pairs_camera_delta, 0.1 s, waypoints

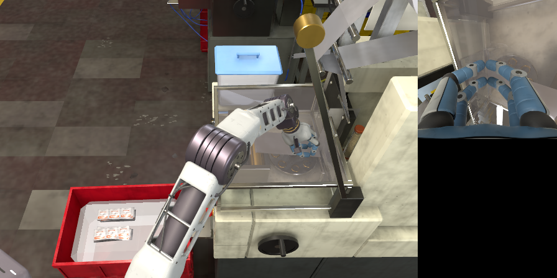R 348 36 1241, 54 51 67, -84 32 43, 0, tips 18 -11 145, 18 5 146, -18 7 146, -18 -8 146. Camera 2160, 1 -64 -77

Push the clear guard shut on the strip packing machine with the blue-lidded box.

position x=+2 y=+3 z=+3 rotation rx=+0.1 ry=+0.0 rz=-0.1 grip=+4 thumb thumb_x=+0 thumb_y=+0 thumb_z=+0 index index_x=+0 index_y=+4 index_z=+1 middle middle_x=+0 middle_y=+0 middle_z=+0 ring ring_x=+0 ring_y=+0 ring_z=+0
